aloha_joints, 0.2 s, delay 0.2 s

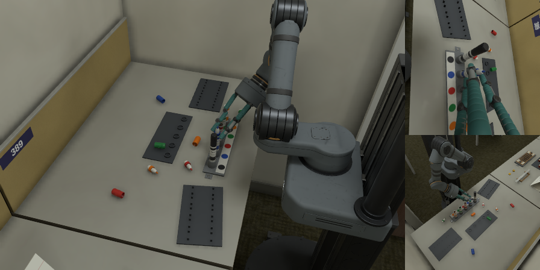R joints -7 91 33 127 18 70 85, 386 -115 855, 46 54 -70, 44 55 71, 35. Torso joints 671. Base. Camera 223 851 1705, 17 -73 -66, -97 -26 3
[-0.127, 1.584, 0.575, 2.224, 0.306, 1.230, 1.489, 0.28, 0.671, 0.000, 0.000, 0.000]

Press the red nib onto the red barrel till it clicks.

[-0.099, 1.574, 0.530, 2.214, 0.254, 1.277, 1.495, 0.28, 0.672, 0.000, 0.000, 0.000]
